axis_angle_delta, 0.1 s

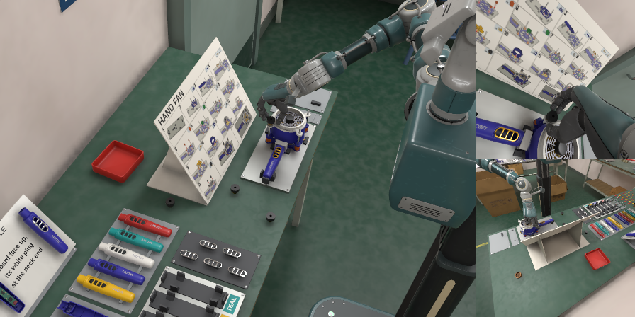R 468 -315 860, -1 -1 -100, 98 -18 -1, 28, tips 15 26 125, 24 69 126, 6 68 125, -10 40 65, -22 39 60. Base. Camera 183 906 1963, 21 -66 -72, -94 -35 5

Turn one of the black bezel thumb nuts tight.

position: 0.1 -0.1 0.0; rotation: 0.02 -0.02 1.00 18.5; gripper: 2.8; thumb: 0.0 -0.1 0.0; middle: 0.0 0.0 0.0; ring: 0.0 0.0 0.0; little: 0.1 0.0 -0.1
base: 0.0 0.0 0.0
